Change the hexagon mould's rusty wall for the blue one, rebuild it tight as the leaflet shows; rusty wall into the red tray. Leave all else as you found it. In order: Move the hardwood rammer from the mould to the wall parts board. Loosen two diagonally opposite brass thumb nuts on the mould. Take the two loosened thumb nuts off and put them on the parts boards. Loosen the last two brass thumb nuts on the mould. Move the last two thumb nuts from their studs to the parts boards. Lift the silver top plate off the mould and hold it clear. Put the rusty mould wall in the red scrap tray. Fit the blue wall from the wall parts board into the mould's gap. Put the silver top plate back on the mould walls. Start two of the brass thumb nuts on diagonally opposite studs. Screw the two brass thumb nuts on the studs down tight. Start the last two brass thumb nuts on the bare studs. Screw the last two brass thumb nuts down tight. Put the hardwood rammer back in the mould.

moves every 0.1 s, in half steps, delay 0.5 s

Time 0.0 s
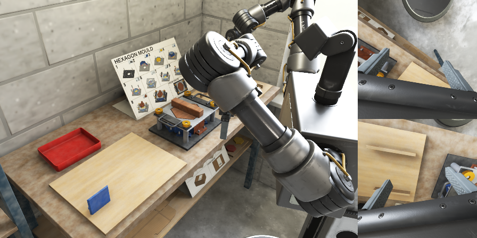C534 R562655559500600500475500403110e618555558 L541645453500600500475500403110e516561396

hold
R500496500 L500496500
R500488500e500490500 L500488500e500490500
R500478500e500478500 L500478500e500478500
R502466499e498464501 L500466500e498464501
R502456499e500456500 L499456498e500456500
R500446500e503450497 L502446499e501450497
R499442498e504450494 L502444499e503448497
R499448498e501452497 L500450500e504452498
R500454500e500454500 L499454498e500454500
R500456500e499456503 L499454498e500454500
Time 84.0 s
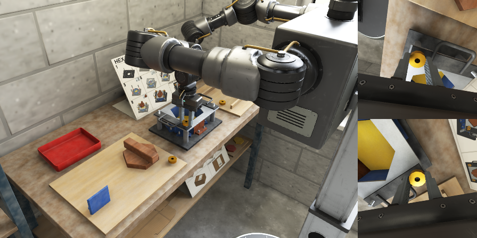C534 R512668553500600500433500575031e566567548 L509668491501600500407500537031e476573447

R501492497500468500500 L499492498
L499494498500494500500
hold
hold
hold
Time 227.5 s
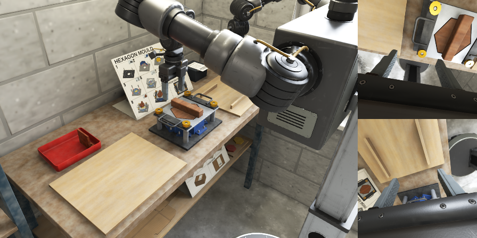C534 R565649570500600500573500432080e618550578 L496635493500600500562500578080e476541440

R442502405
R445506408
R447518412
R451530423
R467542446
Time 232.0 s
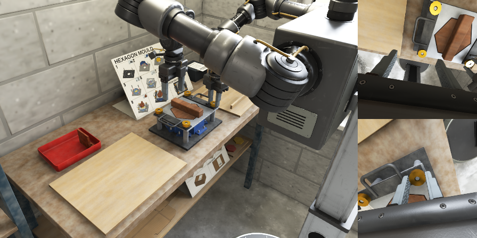C534 R540668530500600501562501421032e581566562 L496635492500600500563500578080e476541440

R500500500500514500500
R500500500500516500500
R500500500500516500500
R500500500500498500500
hold
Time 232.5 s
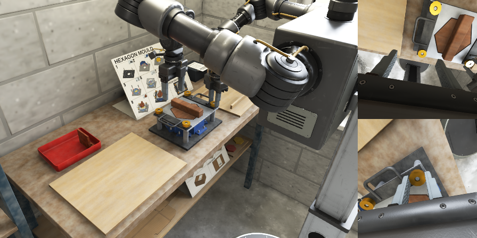C534 R540668530500600501553501415031e581567562 L496635492500600500563500578080e476541440

hold
hold
hold
R500500500500498500515
hold
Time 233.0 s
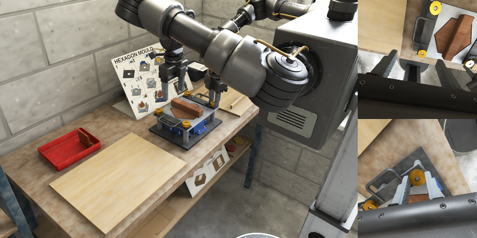C534 R540668530500600501549501413031e582568563 L496635492500600500563500578080e476541440

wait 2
R500498500
R502480499
R502454499
R500420500
R500396500
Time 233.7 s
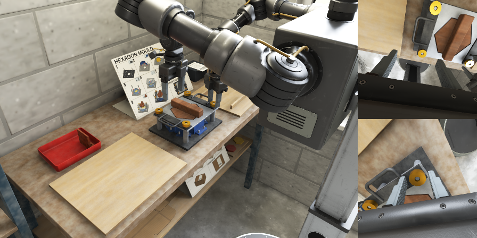C534 R540668530500600501550501413046e582568563 L496635492500600500563500578080e476541440

R514392514e532416509
R533402532500500500534
R554438558
R570472577497500499500
R566506572
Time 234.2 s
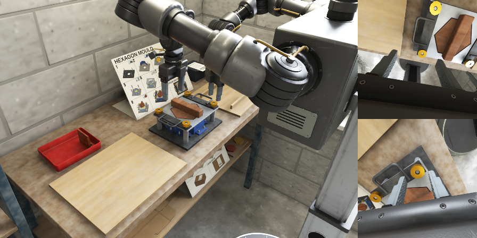C534 R540655531499600501550501414046e584558564 L496635492500600500563500578080e476541440

R547520552
R523518525
R507508508
hold
hold
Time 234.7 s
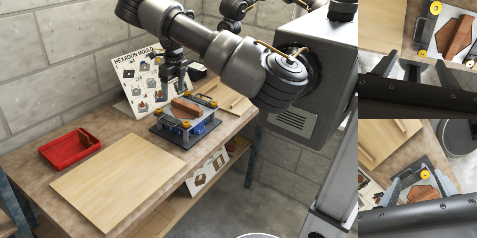C534 R553642544499600500550500414080e602548572 L496635492500600500562500578080e476541440

hold
hold
hold
hold
hold
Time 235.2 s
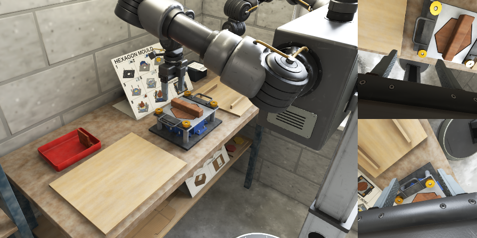C534 R556644547500600500550500414080e605550574 L496635492500600500562500578080e476541440

hold
hold
hold
hold
R500500500
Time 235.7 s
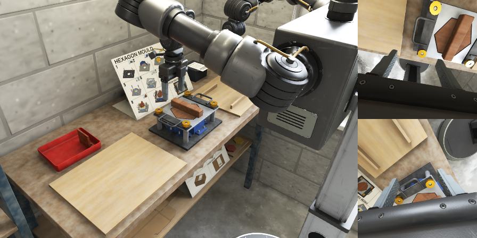C534 R556644547500600500550500414080e605550574 L496635492500600500563500578080e476541440

hold
hold
hold
hold
hold
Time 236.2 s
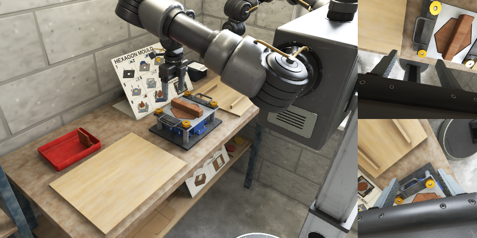C534 R556644547500600500550500414080e605550574 L496635492500600500563500578080e476541440

hold
hold
hold
hold
hold
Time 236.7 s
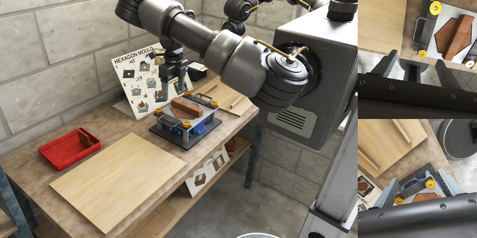C534 R556644547500600500550500414080e605550574 L496635492500600500563500578080e476541440

done
